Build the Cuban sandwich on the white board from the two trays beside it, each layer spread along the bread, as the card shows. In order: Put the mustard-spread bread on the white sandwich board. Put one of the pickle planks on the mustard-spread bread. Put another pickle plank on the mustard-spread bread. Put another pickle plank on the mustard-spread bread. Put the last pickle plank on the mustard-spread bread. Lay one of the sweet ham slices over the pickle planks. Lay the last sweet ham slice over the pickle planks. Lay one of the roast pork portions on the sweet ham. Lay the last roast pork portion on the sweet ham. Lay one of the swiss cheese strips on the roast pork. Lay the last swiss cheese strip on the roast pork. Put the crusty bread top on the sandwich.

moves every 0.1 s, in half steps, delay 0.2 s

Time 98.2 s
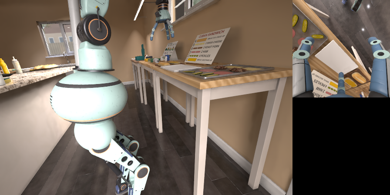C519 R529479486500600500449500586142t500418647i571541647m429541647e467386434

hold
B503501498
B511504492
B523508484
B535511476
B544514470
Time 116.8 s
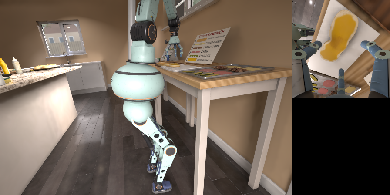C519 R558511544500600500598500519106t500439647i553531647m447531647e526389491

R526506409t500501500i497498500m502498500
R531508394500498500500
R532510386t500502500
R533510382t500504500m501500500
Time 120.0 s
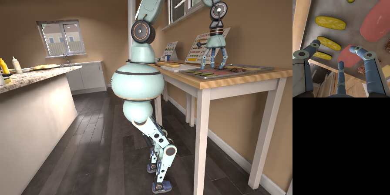C519 R589525437500600500598500522070t500429648i525514650m475515650e542392455

Rt500495499i491495498m509495498
Rt500494499i490495498m509495498
R500502500500498500500t500493498i492496498m508495498
R497514504500496500500
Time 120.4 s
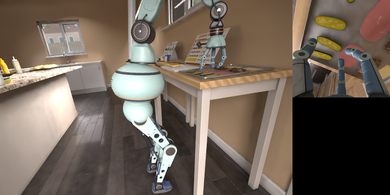C519 R589525437500600500597500522059t500421647i514508648m486508648e542392455

R497524506500496500500t500494498
R497526504500496502500t500495499
R500526502t500495499
R500522502t500497499
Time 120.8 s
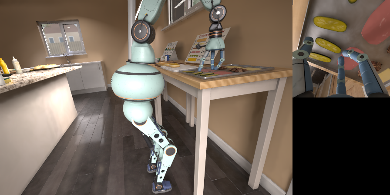C519 R588529437499600500597501525058t500414645i510506647m489506647e545394454

R500516502
R500508500
hold
hold
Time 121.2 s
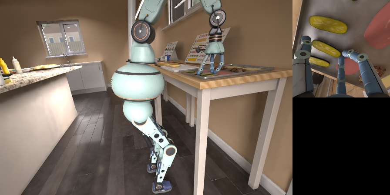C519 R588532438499600500597501525059t500411645i510506647m490506646e548396454

R498502500
R498504500
hold
Ri500499500
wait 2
Rt500502500
Rt500510504
Rt500512504i501501500
Rt500513504
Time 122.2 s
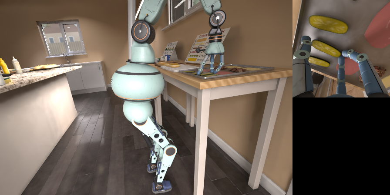C519 R588533438499600500597501525057t500413645i510506647m490506646e548396454

Rt500511502
Rt500511502
Rt500512502
Rt500513502i499500500
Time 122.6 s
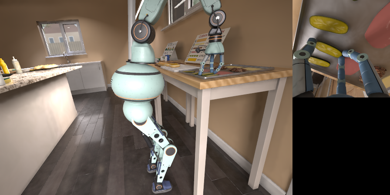C519 R588532437499600500597501525051t500425648i511506647m490507646e548396454

Rt500513501
Rt500512501
Rt500511499i500499500
Rt500512499
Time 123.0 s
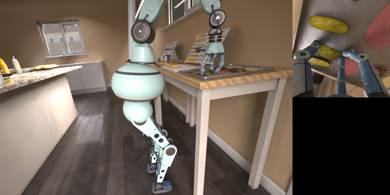C519 R588533438499600500597501525041t500438650i510506647m490506646e548396454

Rt500514499
Rt500514498
Rt500513497
R500502500t500509496
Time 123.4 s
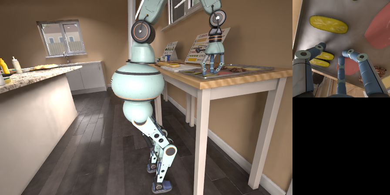C519 R588533438499600500597501525031t500454648i510506647m490506646e548396454

R500494500500500498500t500501498i500501500
R500482502t500495500
R499458506t500494501
R498438512500502500500t500496501
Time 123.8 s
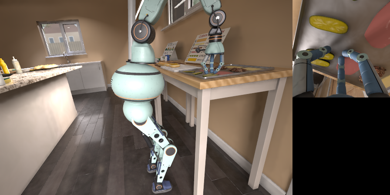C519 R588531438500600500597500525027t500459645i510506647m490506647e546395454

R491430539500506500500t500498501
R481434572500512500500
R475458599500518500500
R472486613502520500500
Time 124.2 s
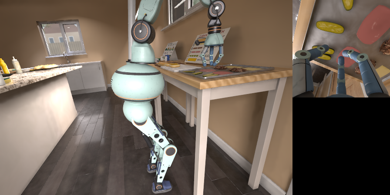C519 R587518444500600500598500522030t500455646i510506647m490506647e533387461

R471500621502522500500
R468502622502522500500
R467502622502522500500
R466500624502522502500
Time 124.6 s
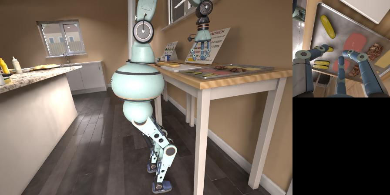C519 R580515472500600499600500505030t500455647i510506647m490506647e526385468

R468502624504522503500
R468502624504522501500
R468502622502522500500
R468502624502522500500
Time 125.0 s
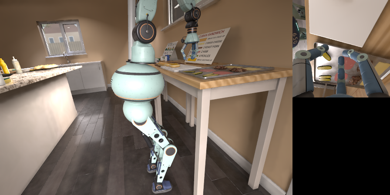C519 R574515495500600499600500490030t500455647i510506647m490506647e524385474

R468502622504522501500
R468502624504522501500
R466502624502522502500
R466502624502522502500
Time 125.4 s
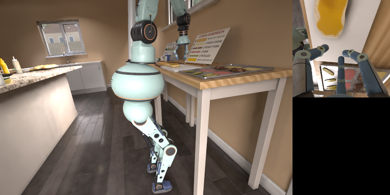C519 R566515524501600499596499472030t500455647i510506647m490506647e527387483

R469504620502520500500
R470506616502520500500
R476524591505516505500
R486546558507508509500
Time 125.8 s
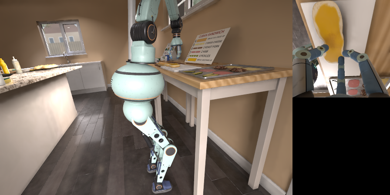C519 R559515550500600499590499457030t500455647i510506647m490506647e529392497

R495550530505504509500
R498540512
R500522502504500501500
R500508500
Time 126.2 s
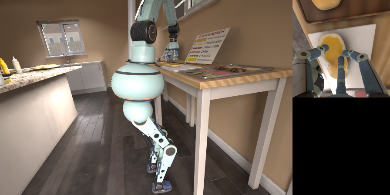C519 R557524559495600501588505453030t500455647i510506647m490506647e533398506

hold
hold
Rt500491500
Rt500486500
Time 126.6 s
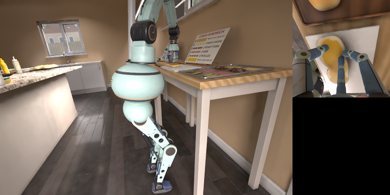C519 R557525559495600503588506454030t500455647i510506647m490506647e533398506

Rt500491501
Rt500495501
Rt500496501
Rt500495501
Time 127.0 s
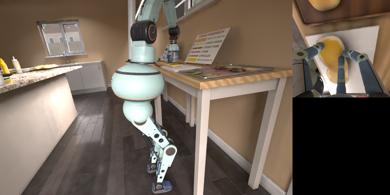C519 R557525559495600503588505454040t500441648i510506647m490506647e533398506

Rt500495501
Rt500495501
Rt500494500
Rt500494500
Rt500494500
Rt500494500
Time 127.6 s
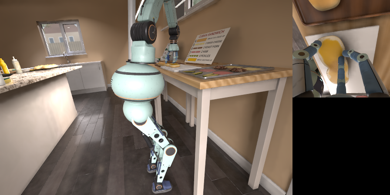C519 R557525559495600503588505454044t500434649i510506647m490506647e533398506

Rt500494499
R500500500498500498500t500493499
R500498500t500494499
R500498500496500497500t500494499
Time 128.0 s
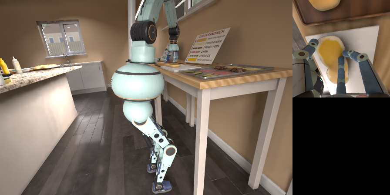C519 R557525559496600502589505454051t500424648i510506647m490506647e533398506

R500494500497500495500t500494498
R498478500499500496500t500493498
R499462494499498496500t500494498
R506464467498490498500t500495498
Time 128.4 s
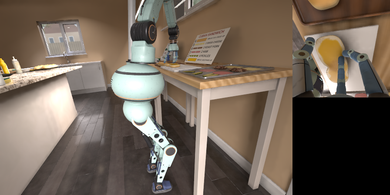C519 R557522559499600501589501454056t500416646i510506647m490506647e531397505

R513470435498480500500
R521482402500470500500
R527494383500466500500
R526500375500464500500
